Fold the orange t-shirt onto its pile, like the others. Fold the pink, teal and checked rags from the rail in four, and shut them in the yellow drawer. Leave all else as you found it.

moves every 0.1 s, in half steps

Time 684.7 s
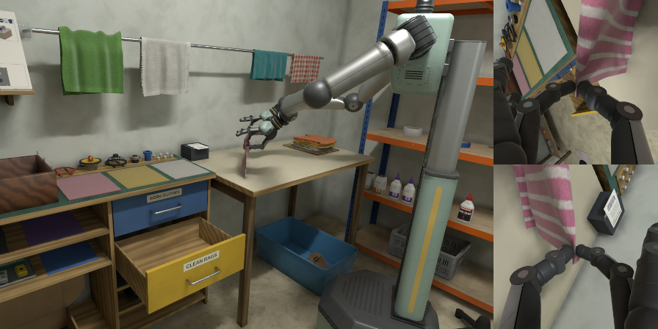C517 R514588692428570499430428499000t500489644i523588641m500507646r477584642e643538677 L511588628428569509569572501000t500511644i523422645m500493645r477422645e565520538

R488522497 L495502498
R485522496 L494502496
R483522497 L495502498
R483522497 L497502499
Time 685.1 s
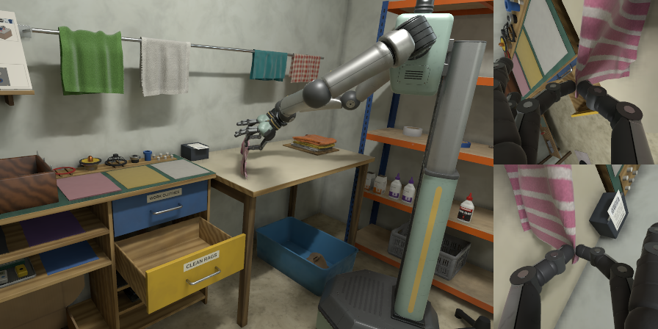C517 R510594692428570499430428499000t500489644i523588641m500507646r477584642e638535676 L510589627428569509569572501000t500511644i523422645m500493645r477422645e565520539

R486524498 L502504499
R492522497 L504506498
R501520497 L504508498
R507516497 L508508498499500498500
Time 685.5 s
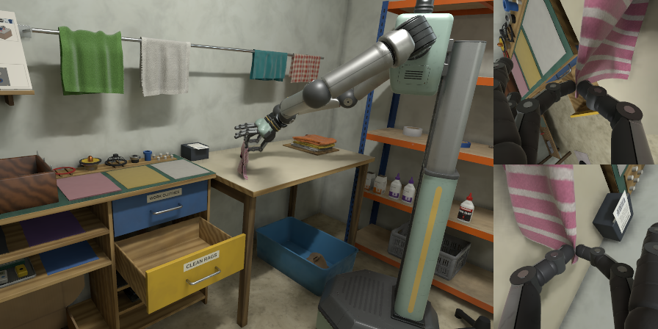C517 R508599692428570499430428499000t500489644i523588641m500507646r477584642e634533674 L510591627428569509569572501000t500511644i523422645m500493645r477422645e565520539

R511516499501500497500 L513510499
R515516500 L517514499
R517514499499500498500 L520518500
R523516498499500498500 L524520500
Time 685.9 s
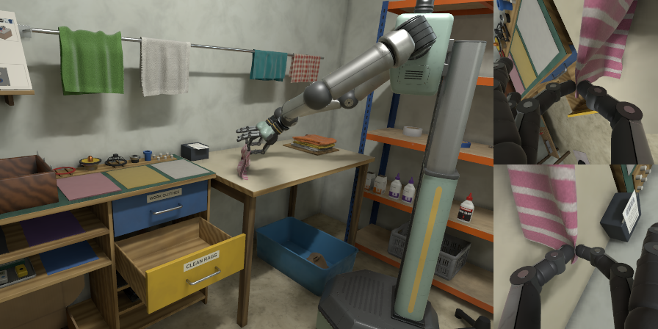C517 R511603692429571499429429499000t500489644i523588641m500507646r477584642e635534674 L513595627429570509570571501000t500511644i523422645m500493645r477422645e566521539

R522510501 L528518498
R526512499501500497500 L530518499
R526512499 L530520499
R527512501 L531520501501500497500
